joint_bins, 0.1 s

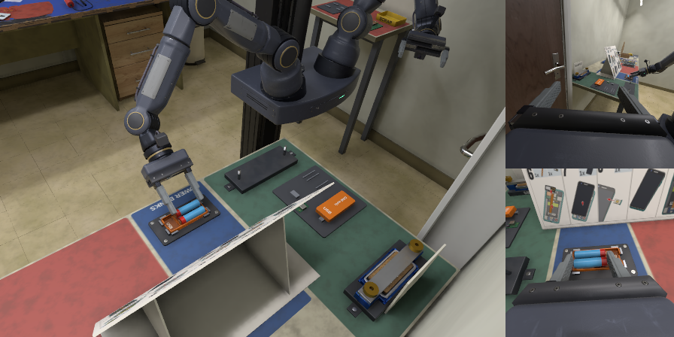R joints 95 38 17 80 58 54 53, 292 -698 39, 83 -2 -55, -2 -100 1, 64. L joints 14 11 0 135 89 64 28, 391 80 246, 44 -89 -7, -90 -44 0, 110. Torso joints 501. Camera 782 -969 690, -51 51 -69, 65 76 7

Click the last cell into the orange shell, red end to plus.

128 129 128 128 128 128 127 125 128 128 128 128 128 128 128 255 128
